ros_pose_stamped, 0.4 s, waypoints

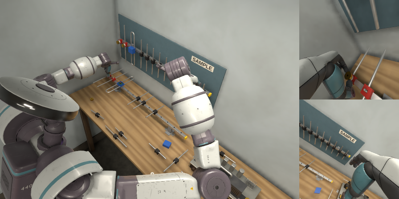R 687 -157 506, 0 0 -100, 100 0 0, 119, tips 21 -14 152, 30 130 154, 6 130 155. L 789 701 99, -1 0 -100, -49 -87 0, 16, tips 24 -33 134, 26 -84 135, 9 -54 93. Base. Camera 10 -599 1211, 51 52 -68, 74 -68 4
right_pose: {position: {x: 0.6873, y: -0.1572, z: 0.5058}, orientation: {x: 0.707, y: 0.708, z: -0.002, w: 0.001}}
right_gripper: {position: 0.1190}
right_thumb: {thumb_x: 0.0213, thumb_y: -0.0136, thumb_z: 0.1519}
right_index: {index_x: 0.0299, index_y: 0.1296, index_z: 0.1536}
right_middle: {middle_x: 0.0057, middle_y: 0.1302, middle_z: 0.1545}
left_pose: {position: {x: 0.7890, y: 0.7010, z: 0.0994}, orientation: {x: -0.967, y: 0.255, z: 0.003, w: 0.001}}
left_gripper: {position: 0.0159}
left_thumb: {thumb_x: 0.0239, thumb_y: -0.0326, thumb_z: 0.1335}
left_index: {index_x: 0.0256, index_y: -0.0838, index_z: 0.1350}
left_middle: {middle_x: 0.0087, middle_y: -0.0541, middle_z: 0.0932}
base: {forward: 0.0000, left: 0.0000, turn_left: 0.000}

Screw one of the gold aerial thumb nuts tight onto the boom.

right_pose: {position: {x: 0.6875, y: -0.1572, z: 0.5057}, orientation: {x: 0.707, y: 0.708, z: -0.002, w: 0.001}}
right_thumb: {thumb_x: 0.0212, thumb_y: -0.0135, thumb_z: 0.1519}
left_pose: {position: {x: 0.7906, y: 0.7005, z: 0.0997}, orientation: {x: -0.967, y: 0.255, z: 0.003, w: 0.001}}
left_gripper: {position: 0.0100}
left_thumb: {thumb_x: 0.0239, thumb_y: -0.0376, thumb_z: 0.1335}
left_index: {index_x: 0.0256, index_y: -0.0788, index_z: 0.1350}
left_middle: {middle_x: 0.0087, middle_y: -0.0541, middle_z: 0.0928}
